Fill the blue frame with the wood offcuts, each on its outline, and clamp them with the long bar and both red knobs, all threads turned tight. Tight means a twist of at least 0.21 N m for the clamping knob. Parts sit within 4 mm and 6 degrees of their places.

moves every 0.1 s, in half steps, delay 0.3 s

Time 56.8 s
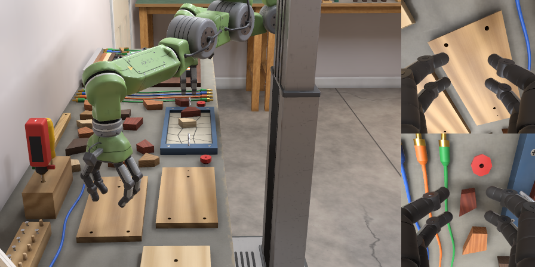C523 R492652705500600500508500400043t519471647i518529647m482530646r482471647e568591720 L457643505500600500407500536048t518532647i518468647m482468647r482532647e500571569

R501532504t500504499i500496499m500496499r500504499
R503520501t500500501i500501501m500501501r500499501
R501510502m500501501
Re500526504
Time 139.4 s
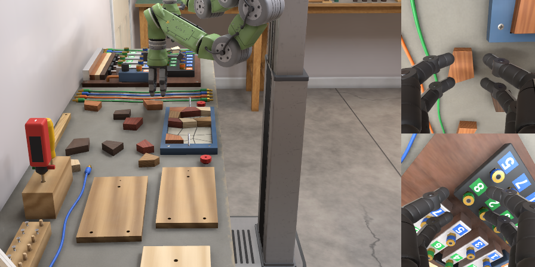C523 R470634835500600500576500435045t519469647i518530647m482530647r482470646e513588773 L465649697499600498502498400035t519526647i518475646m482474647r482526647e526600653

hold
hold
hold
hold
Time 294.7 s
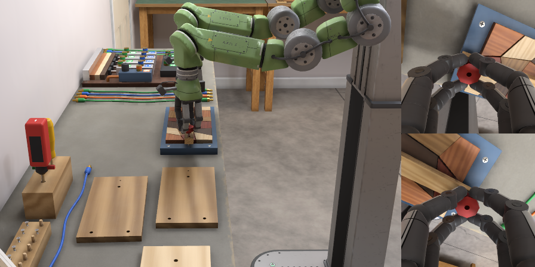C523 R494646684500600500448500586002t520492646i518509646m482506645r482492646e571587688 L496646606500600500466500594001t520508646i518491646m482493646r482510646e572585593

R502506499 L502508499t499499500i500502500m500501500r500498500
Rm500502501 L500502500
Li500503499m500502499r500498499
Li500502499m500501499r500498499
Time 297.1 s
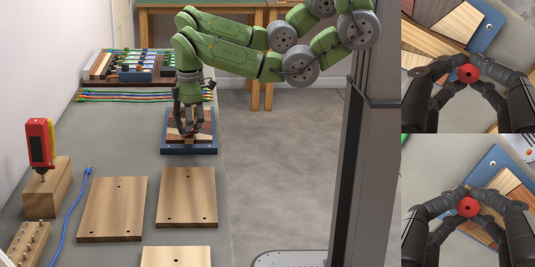C523 R495647683500600500540500409002t520492646i518510647m482508646r482492646e570600688 L496647606500600500521500402002t520508646i518490647m482492646r482510647e571597593

R503500501500614500500 L502500499500612500500
R503500501500612500500 L502500499500612500500
R503500501500612500500 L502500499500612500500
R503500501500612500500 L502500499500612500500
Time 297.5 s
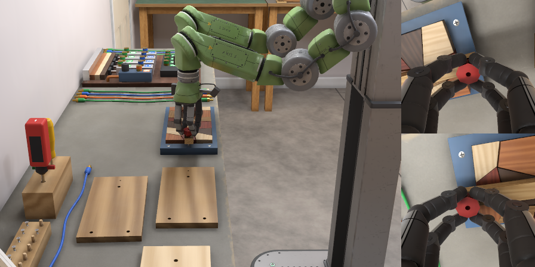C523 R494648683500600500459500409002t520492646i518510647m482509646r482492646e569603688 L496648606500600500442500419002t520508646i518490647m482492646r482510647e570599593

R503500501500612500500 L502500499500612500500
R503500501500612500500 L500500500498612501500
R503500501500612500500 L500500500498612501500
R502500499500612500500 L502500499500612500500
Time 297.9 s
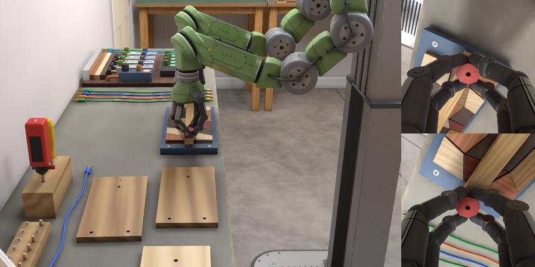C523 R494648683500600500409500460002t520492646i518510647m482509646r482492646e569606688 L496648606500600500402500479002t520508646i518490647m482492646r482510647e570602593

R502500499500612500500 L502500499500612500500
R502500499500588500500 L500500500501588502500
R502500499500542500500 L500500500500542500500
L500500500500510500500
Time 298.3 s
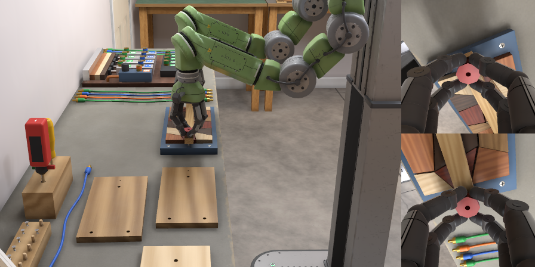C523 R495648683500600500409500541002t520491646i518510647m482508646r482492646e568608688 L496648606500600500419500559002t520508646i518490647m482492646r482510647e569604594

hold
hold
Rt499499500i500500499m500501500r500499500 Lt499502501i500500499m500499500r500501500
R502498499t499495500i500504500m500505500r500495500 L500498500t499505501i500496500m500495501r500505500
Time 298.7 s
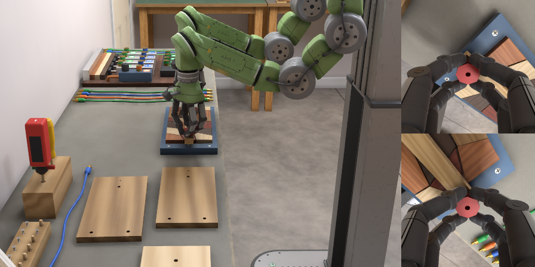C523 R495648683500600500418500557002t520491646i518510647m482508646r482491646e568609688 L496648606500600500432500573003t519508646i518490647m482491646r482510647e569605594

R502490499t499491500i500508500m500510500r500491500 L500490500t499510500i500492500m500491500r500508500
R502482499500492500500t499490501i500509501m500511501r500490501 L502484499500492500500t499510500i500492500m500490500r500509500
R502478499500454500500t499492500i500508500m500509500r500491500 L502478499500452500500t500507500i500493500m500491500
R502478499500412500500t500497500i500504500m500504500r500495500 L504478499500410500500t500503500i500496500m500494500
R504486500500392500500m500501500r500498500 L502486499500390500500i500499500m500498500
R503494501500388500500 L503496501500386500500
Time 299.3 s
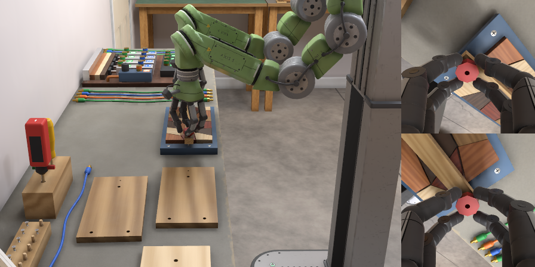C523 R494645683500600500411500545021t519481647i518518647m482519646r482482647e567607688 L495645606500600500421500562021t518519647i518482646m482482646r482518647e569603594

R500500500500388500500r500501500 L503500501500386500500m500501500
R500500500500388500500 L502498499501386502500
R502500499500386500500 L500498500501386502500m500501500
R502498499500386500500 L503500501500386500500
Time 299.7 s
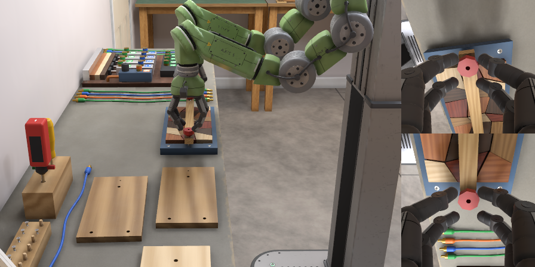C523 R494643683500600500406500465024t519480647i518520647m482520646r482480647e568604688 L496643606500600500401500483023t519520646i518480647m482479647r482519647e569599594

R503498501500388500500 L503500501500386500500
R504498500500388500500 L502498499500386500500e500490500
R502498499500388500500 L502498499502386499500
R502500499500388500500 L500498500500386500500
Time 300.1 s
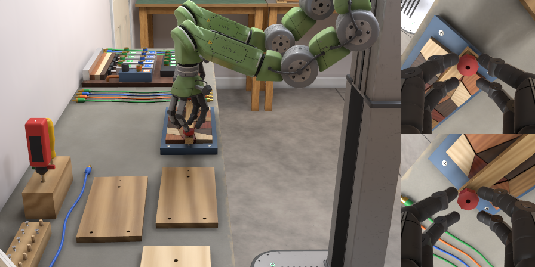C523 R495643683500600500464500407024t519480647i518520647m482520646r482481646e569601688 L496643606500600500448500414023t519520646i518480647m482480647r482519647e570595593

R502500499500388500500 L502500499500386500500
R503498501500388500500 L503498501501386502500
R502498499498388501500 L504498499500386500500
R502500499499388503500 L504500499500386500500
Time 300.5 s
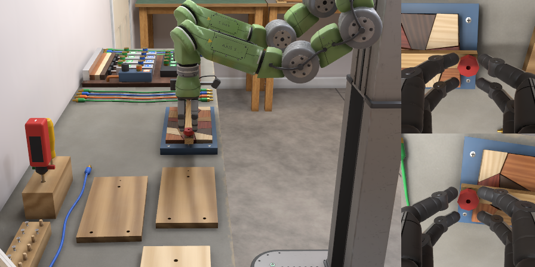C523 R495643683501600500546500411024t519480647i518520647m482520646r482481646e570597688 L495643606500600500531500405023t519520646i518480647m482480647r482519647e571592593

R502498499501386502500 L502500499500384500500
R503498501500386500500 L503500501500386500500
R503498501500388500500e498492501 L500498500501386502500e500490500
R502500499500388500500 L502498499501386502500
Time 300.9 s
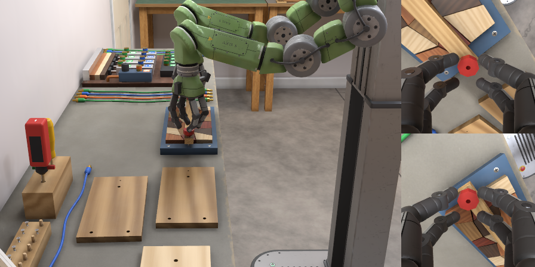C523 R495643683500600500597500476024t519480647i518520647m482520646r482481646e570594688 L496643606500600500592500461023t519520646i518480647m482480647r482519647e571588593

R502500499501388502500 L502498499500386500500
R502498499501388502500e504494500 L502498499500386500500e498490501
R503498501500388500500e500502500 L503498501500386500500e500498500
R502498499500388500500e496504500 L503500501500386500500e500502500
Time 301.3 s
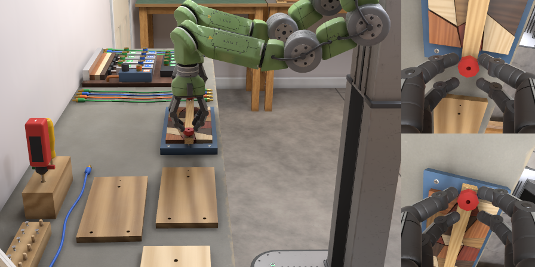C523 R494643683500600500588500547024t519480647i518520647m482520646r482481646e571592688 L496643606500600500594500534023t519520646i518480647m482480647r482519647e572584593

R502504499500388500500e498504501 L503504501500386500500e500502500
R502510499500394500500 L502508499500392500500
R503516501500434500500 L502516499500432500500
R503522501500476500500 L502522499
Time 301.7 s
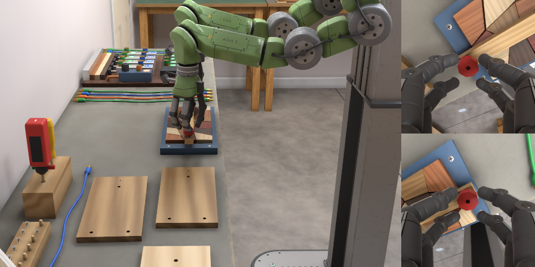C523 R495644683500600500514500599024t519480647i518520647m482520646r482481646e571592688 L496644606500600500526500597023t519520646i518480647m482480647r482519647e571584593

R502516499 L502516499
L502506499501500502500
R502500499
L503498501
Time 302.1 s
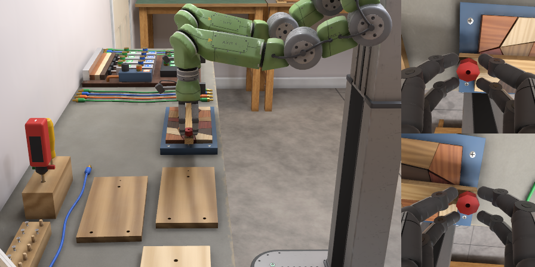C523 R495647683500600500483500599024t519480647i518520647m482520646r482481646e571593688 L496647606501600500496500600023t519520646i518480647m482480647r482519647e571585593

hold
hold
R502498499
hold
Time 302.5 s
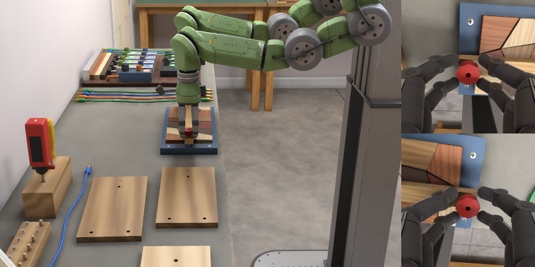C523 R495647683500600500484500599024t519480647i518520647m482520646r482481646e571593688 L496648606500600500496500600023t519520646i518480647m482480647r482519647e572585593

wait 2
Rt500505500i500495500m500495500r500505500 Lt500495500i500505500m500505500r500495500
hold
Rt500505500i500495500m500495500r500505500 Lt500495500i500505500m500505500r500495500
Rt500505500i500495500m500495500r500505500 Lt500495500i500505500m500505500r500495500
Rt500505500i500495500m500495500r500505500 Lt500495500i500505500m500505500r500495500
Rt500501499i500498499m500498499r500502499 Lt500499499i500503499m500503499r500497499
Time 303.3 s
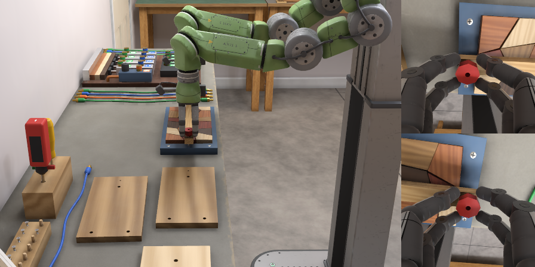C523 R495647683500600500484500599015t519485647i518516647m482515646r482485647e571593688 L496648606500600500496500600014t519515646i518485647m482485647r482515647e572585593

Rt500505498i500492497m500492497r500508497 Lt500495498i500509497m500509497r500490497
Rt500509497i500487495m500487495r500513495 Lt500492497i500513495m500514495r500486495
R502498499498526501500t500509497i500487495r500513495 L502498499500526500500
R502498499498570501500 L502498499500572500500
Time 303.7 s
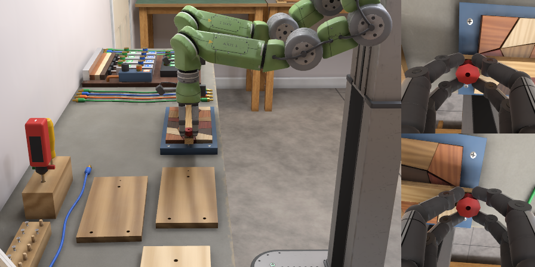C523 R495648683500600500484500599009t519488646i518513647m482513646r482487646e571593688 L496648606500600500496500600008t519512646i518488647m482487647r482513647e572585593

R502498499500600500500i500489496m500489496r500511496 L500498500498602501500
R502498499500610500500 L500498500498612501500m500509496r500491496
R502498499500614500500t499507497i500488495m500488495r500512495 L501498502500616500500
R502498499500614500500 L501498502502616499500
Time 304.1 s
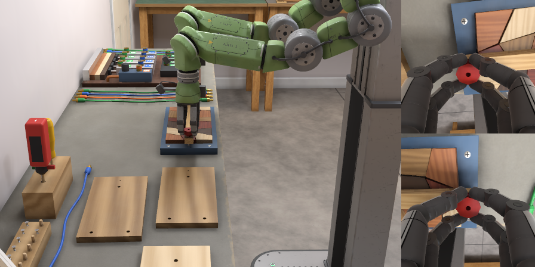C523 R495648683500600500527500596001t519492645i518509645m482509645r482491645e571595688 L496648606500600500540500592001t519508645i518491646m482492646r482509646e572586593

R502498499500612500500t499506498i500490496m500490496r500510496e497506499 L500498500500614500500m500508496e498522501
R502498499500612500500t499505498i500491496m500492496r500509496 L502498499500614500500i500508497m500507497r500492497
R502498499500612500500t499504498i500492497m500493497r500507497 L503498501500614500500t499496499i500507498
R502500499500612500500t499503499i500494498m500494498r500506498 L503498501500614500500m500506498r500493497
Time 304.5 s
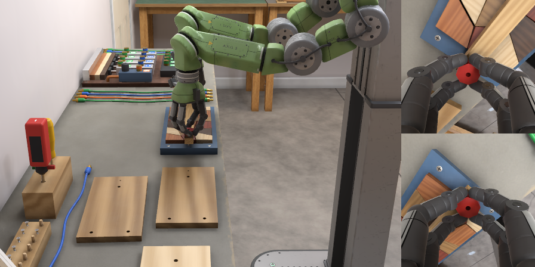C523 R495648683500600500590500543000t519492645i518509646m482508646r482492646e571597688 L496648606500600500595500530001t519508645i518491646m482492646r482509646e572590593

R502498499500614500500i500495498m500495498r500505498 L502498499500614500500t499497499i500506497
R502498499499614498500t499502499m500496498 L502500499500614500500i500506498m500505498r500494498
R502500499499614498500i500496499m500496499r500504499 L502500499500616500500t499498499i500504498m500503498r500496498
R502500499500612500500t500502499i500497499m500497499r500503499 L502500499500614500500t499499500i500503499m500502499r500497499
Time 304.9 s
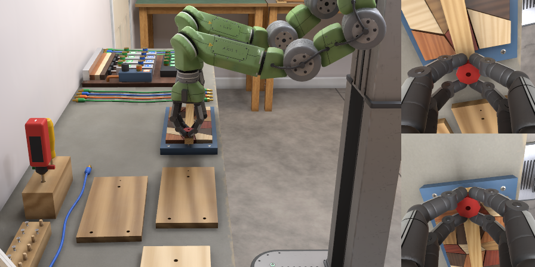C523 R495648683499600500596500471001t519492646i518509646m482509646r482491646e571600688 L496648606500600500590500457001t519508646i518491646m482491646r482509646e571593593

R502500499500612500500 L502498499500614500500i500502499r500497499
R502500499500612500500 L502500499498614501500t499499500m500502500
R502500499499612498500m500497499 L500500500498614501500t499500500r500498500
R502500499499612498500i500497499 L502500499500614500500m500501500
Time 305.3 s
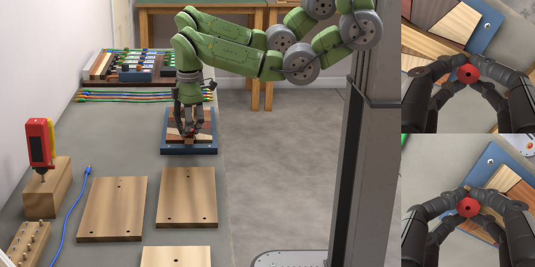C523 R495648683500600500542500409002t519491646i518509646m482509646r482491646e570604688 L496648606500600500527500404002t519509646i518490646m482491646r482510646e571596593

R502500499500614500500 L502500499500616500500i500502500
R502500499500614500500 L502500499500616500500r500499499
R502500499500612500500 L502500499500614500500
R502500499500612500500 L500500500500614500500
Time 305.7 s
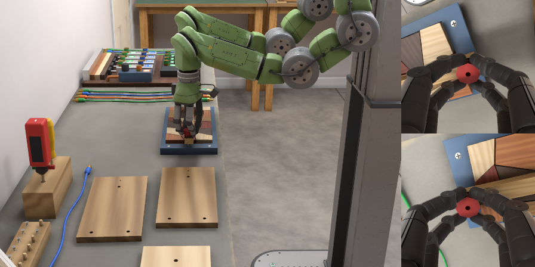C523 R495648683500600500460500408002t519491646i518509646m482509646r482490646e569606688 L496648606500600500445500417003t519509646i518490646m482491647r482510647e571599593

R502500499500612500500 L502500499500614500500
R502500499500612500500 L502500499500614500500
R502500499500614500500 L502500499500614500500
R502500499500614500500t499501500m500498499 L502500499500614500500i500501499
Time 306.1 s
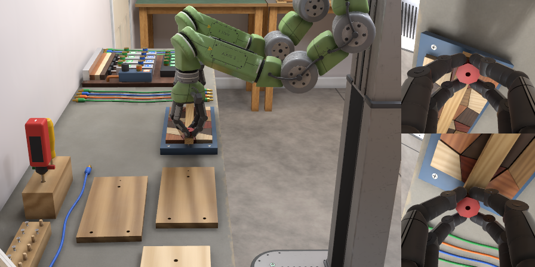C523 R495648683500600500405500469002t519491646i518509646m482509646r482490646e568609688 L496648606500600500401500487003t519509646i518490647m482490647r482510646e570601593

R502500499498588501500 L500500500500590500500
R502500499498542501500r500503499e500502500 L500500500500544500500e494516502
R502500499500510500500i500498499
Rr500502500
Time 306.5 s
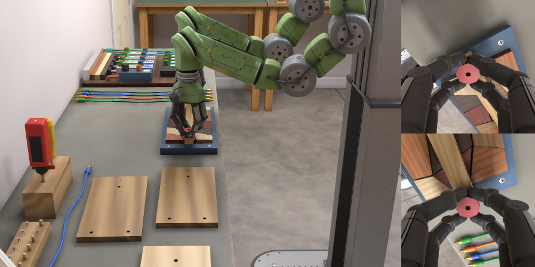C523 R495648683500600500413500549002t519491646i518509646m482509646r482491646e567610688 L496648606500600500424500565003t519509646i518490647m482490647r482510646e569604594

Rt500501500i500499500m500499500
R502498499t500499500i500499500r500501500 L502498499t500501500i500501500m500500499r500501500
Rt499495500i500504500m500504500r500496500 Lt500505500i500497500m500496500r500504500
R502494499t499491500i500508500m500508500r500491500 L502494499t500509500i500493500m500492500r500508500
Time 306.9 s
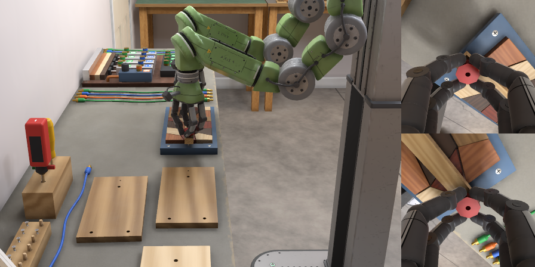C523 R495648683500600500418500557003t519491646i518510647m482510646r482491647e567610688 L496648606500600500431500573003t519509646i518489646m482490647r482510646e569605594

R502486499t499491500i500509500m500509500r500490500 L502486499t499510500i500491500m500491500r500509500
R502480499500474500500t500493500i500508500m500508500r500491500 L502480499501476502500i500492500m500492500r500507500
R502480499500430500500t500497500i500504500m500504500r500496500e500474500 L502478499500430500500t500503500i500496500e500496500
R502484499500398500500 L502484499500398500500m500498500r500501500
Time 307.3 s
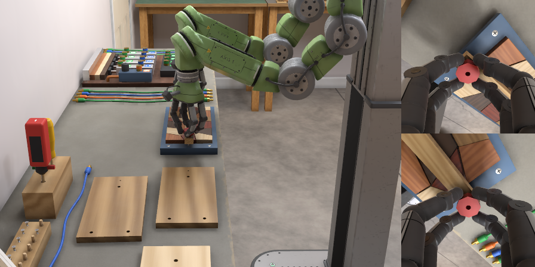C523 R495646683500600500417500555019t518482646i518517647m482517646r482483647e567610688 L496646606500600500430500571019t518518646i518483646m482483646r482517646e569605594

R501490502500388500500 L501492502500390500500
R503498501500388500500 L503500501500388500500m500501500
R502498499500386500500 L502498499500386500500
R502500499500386500500 L502498499500386500500
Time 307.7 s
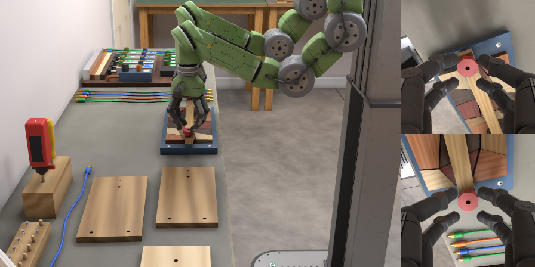C523 R495643683500600500401500484024t518480646i518520646m482520646r482480647e568605688 L496643606500600500400500506024t519520646i518480646m482480646r482520646e569602594

R502498499500386500500 L502498499500388500500
R502498499500386500500 L503500501500388500500
R502498499500386500500 L502500499500388500500
R502500499498388501500 L502498499501388502500
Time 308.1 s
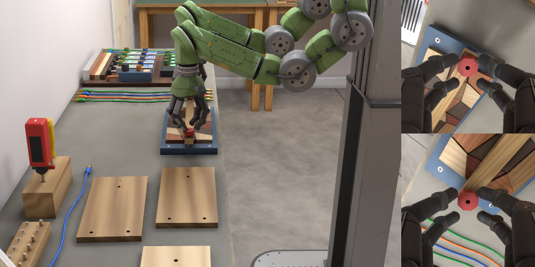C523 R495643683500600500438500421024t518480646i518520646m482520646r482480647e568602688 L496643606500600500423500437024t519520646i518480646m482481646r482520646e569599594

R503500501498388501500 L502498499501388502500
R503498501501386502500 L503500501500388500500
R502498499501386502500 L503500501500388500500
R502498499500386500500 L502498499500386500500
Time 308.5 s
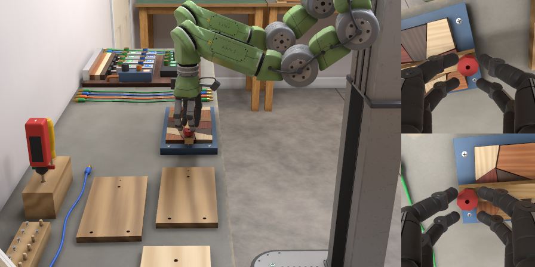C523 R495643683500600499518499402024t518480646i518520646m482520646r482480647e569600688 L496643606500600500496500400024t519520646i518480646m482481646r482520646e571595593

R502498499500388500500 L502498499500388500500
R503500501501388502500 L502498499501388502500
R502500499501386502500 L502500499501388502500
R503498501500386500500 L502498499500388500500
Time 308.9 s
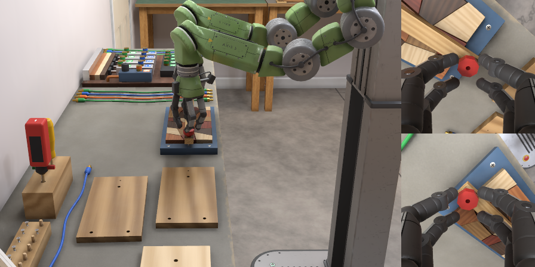C523 R495643683500600500591500458024t518480646i518520646m482520646r482480647e570596688 L496643606500600500579500438024t519520646i518480646m482481646r482520646e571591593

R502498499500388500500 L503498501500388500500
R502500499500388500500 L503498501501386502500
R502498499500386500500e500494500 L502500499500388500500e502490499
R503498501500386500500 L502498499500388500500
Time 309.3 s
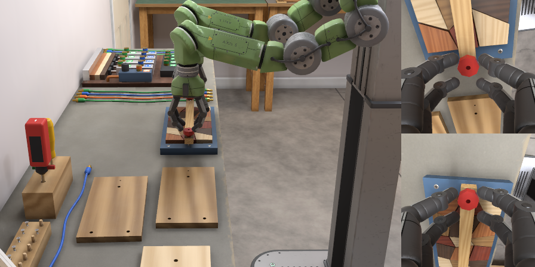C523 R495643683500600500595500531024t518480646i518520646m482520646r482480647e571593688 L496643606500600500600500508024t519520646i518480646m482481646r482520646e571587593

R501498502498388501500 L502498499501388502500
R502500499498386501500 L503502501501388502500e500498500
R502506499501386502500 L502506499500388500500
R502514499501412502500 L500512500500412500500
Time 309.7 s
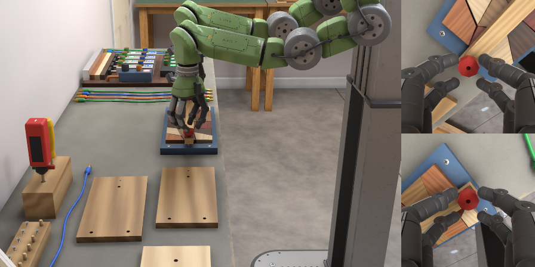C523 R495643683501600500540500592024t518480646i518520646m482520646r482480647e571591688 L496643606500600500560500580024t519520646i518480646m482481646r482520646e572583593

R502520499500458500500 L502522499500456500500
R503520501 L503520501
hold
R502502499
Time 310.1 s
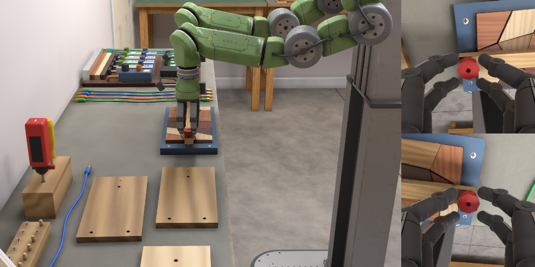C523 R495647683500600500479500598024t518480646i518520646m482520646r482480647e571589688 L496647606500600500503500600024t519520646i518480646m482481646r482520646e571583593

L502498499
hold
Rt500504500i500495500m500496500r500505500 Lt500496500i500505500m500505500r500496500
hold
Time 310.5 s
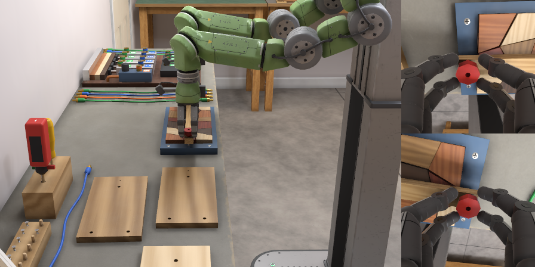C523 R495648683500600500480500598024t518480646i518520646m482520646r482480647e571590688 L496648606500600500504500600024t519520646i518480646m482481646r482520646e572584593

Rt500504500i500495500m500496500r500505500 Lt500496500m500505500r500496500
Rt500504500i500495500m500496500r500505500 Lt500496500i500505500m500505500r500496500
Rt500504500i500495500m500496500r500505500 Lt500496500i500505500m500505500r500496500
Rt500504500m500496500 Lt500496500i500505500m500500499r500496500
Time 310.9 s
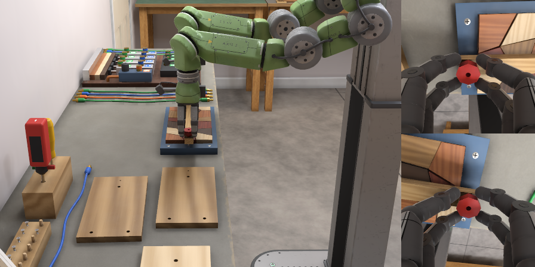C523 R495648683500600500480500598015t518484646i518515647m482516646r482485647e571590688 L496648606500600500504500600015t519516646i518485646m482485647r482516646e572584593

Rt500504500i500497500m500495500r500503500 Lt499500500i500501500m500503499r500499500
Rt500504499i500493498m500494498r500507498 Lt500496498i500506497m500509497r500493497
Rt500508496i500486494m500488495r500513494 Lt500493497i500511495m500514495r500488495
Rt500511495i500482492m500483493r500518492 Li500511495m500513495
R503498501500524500500i500484493m500485494r500516493 L503498501500526500500t500494498
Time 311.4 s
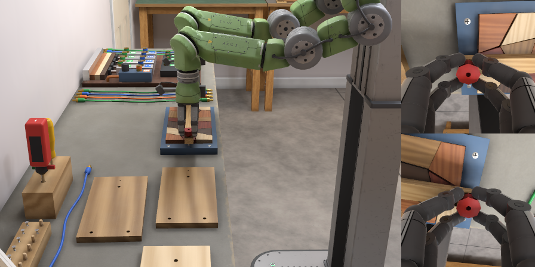C523 R495648683500600500480500598008t518488647i518512647m482513647r482488647e571590688 L496648606500600500504500600008t518513646i518488647m482487647r482513647e572584593

R502496499500570500500i500484493 L501498502501570502500m500510496
R502496499500602500500i500486494 L501498502501602502500
R502496499499612503500t499507497i500487494m500489495r500512494 L503498501500612500500t499495498i500510496m500511496r500490496
R502496499501614502500t499506498i500489495m500491496r500510495 L501498502500612500500t499494497i500512495m500512494r500489495
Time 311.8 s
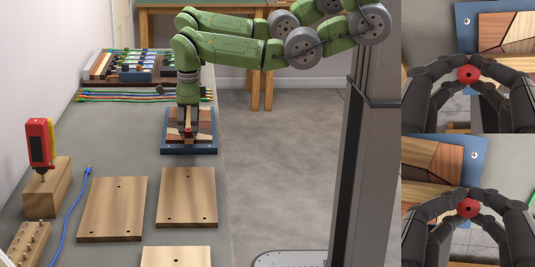C523 R495648683501600500503500600000t519492645i518508646m482508645r482492646e571591688 L496648606500600500527500596002t519509645i518491645m482491645r482510645e572585593

R502496499500614500500t499505498i500490495m500492496r500509496 L501498502500612500500t499493497i500513495m500514494r500487495
R502496499500614500500t500504498i500491496m500493497r500508496e496506500 L503498501500614500500t500492497i500514494m500515493r500486494e498520501
R502498499500614500500t500503499i500493497m500494498r500506497 L503498501500614500500
R503498501500614500500i500494497m500495498r500505498 L503498501500614500500
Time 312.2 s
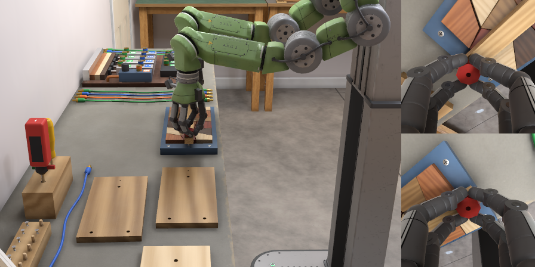C523 R495648683500600500570500572000t519492645i518508646m482509645r482492646e571595688 L496648606500600500584500553001t519509645i518492645m482492645r482509645e572588593

R503498501500614500500 L503498501500612500500
R502498499500614500500t499502499i500494498m500496498r500505498 L502498499500612500500m500513494
R502498499500612500500i500495498m500497499 L502498499500612500500t499494497i500512495m500512495r500488495
R502498499500612500500r500504498 L502498499500614500500t499495498i500511496m500510496r500489496
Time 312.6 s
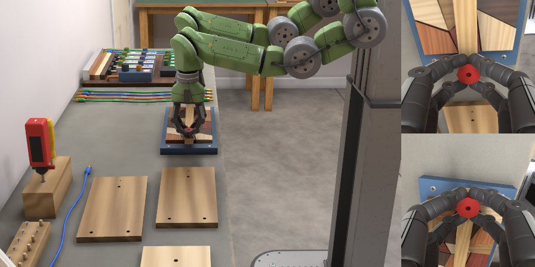C523 R495648683500600500600500495001t519492646i518509646m482509646r482491646e571597688 L495648606500600500596500472000t520507645i518493645m482493645r482509645e572591593

R502498499500614500500i500496498 L502498499500614500500
R502498499500614500500 L502498499498612501500i500510496m500509496r500490496
R502498499500614500500i500495498r500505498 L502498499498612501500t499496498i500509496m500508496
R502498499500614500500i500494498m500496498 L501498497500614500500t499497499i500507497m500506497r500492497
